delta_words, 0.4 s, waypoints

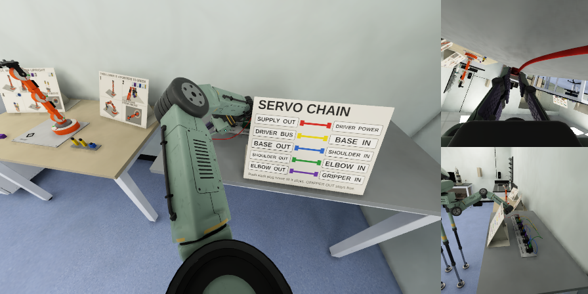R -97 445 523, -85 49 -19, 37 29 -88, 16. Base. Camera 500, 0 70 72, 100 0 0

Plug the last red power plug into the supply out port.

R right 15 up 61 away 31 tipaway 17 ccw 13 tipright 16 close 9 B500500500
